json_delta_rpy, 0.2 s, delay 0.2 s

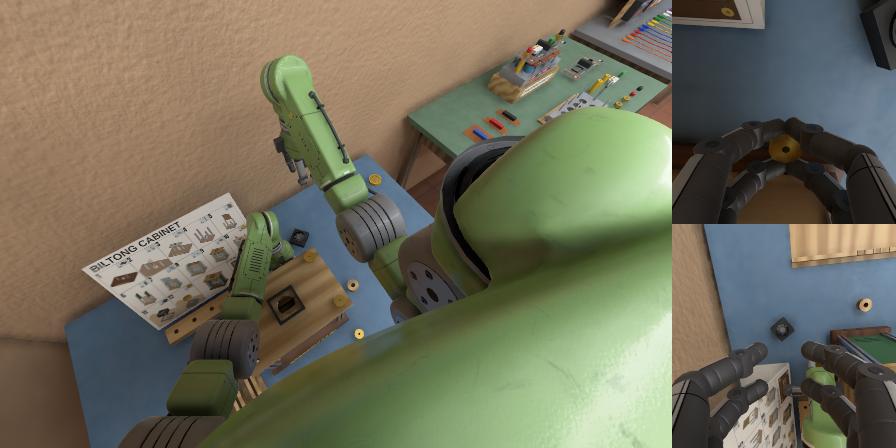R 517 -218 1118, 0 0 -100, -100 4 0, 28, tips 18 -21 147, 18 23 147, -18 23 147, -18 -23 147. L 419 -58 813, -16 -1 -99, 6 -100 0, 0, tips 20 7 145, 18 -6 144, -18 -4 144, -18 8 145. Base. Camera 87 -37 1672, 39 -26 -88, -56 -83 0

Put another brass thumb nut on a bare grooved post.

{"right": {"position": {"x": 0.0, "y": 0.2, "z": -0.2}, "rotation": {"roll": 0.1, "pitch": 0.1, "yaw": 0.6}, "grip": 0.12, "thumb": {"thumb_x": 0.0, "thumb_y": 0.5, "thumb_z": 0.0}, "index": {"index_x": 0.0, "index_y": 0.5, "index_z": 0.0}, "middle": {"middle_x": 0.0, "middle_y": 0.5, "middle_z": 0.0}, "ring": {"ring_x": 0.0, "ring_y": -0.5, "ring_z": 0.0}}, "left": {"position": {"x": 5.3, "y": 6.6, "z": 12.6}, "rotation": {"roll": 0.3, "pitch": -0.4, "yaw": 12.4}, "thumb": {"thumb_x": 0.0, "thumb_y": 2.0, "thumb_z": 1.0}, "index": {"index_x": 0.0, "index_y": -3.0, "index_z": 2.0}, "middle": {"middle_x": 0.0, "middle_y": -2.9, "middle_z": 1.9}, "ring": {"ring_x": 0.0, "ring_y": 3.0, "ring_z": 2.0}}}
